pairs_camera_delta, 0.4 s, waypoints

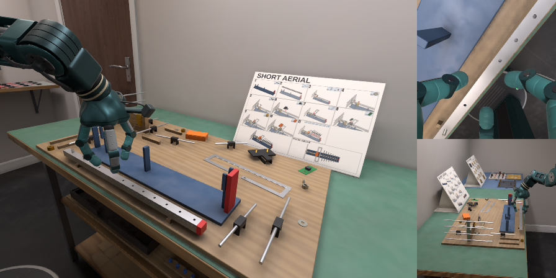R -222 49 468, -4 92 38, -47 32 -82, 50, tips 0 -33 152, 29 17 152, -29 16 152. Base. Camera 315, 5 -92 -38

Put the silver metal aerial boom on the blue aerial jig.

position x=-5 y=+27 z=-1 rotation rx=-0.3 ry=+4.3 rz=+2.4 grip=+1 thumb thumb_x=+0 thumb_y=+0 thumb_z=+0 index index_x=+1 index_y=+0 index_z=+0 middle middle_x=+0 middle_y=+0 middle_z=+0 | base forward=+0 left=+0 turn_left=+0.0
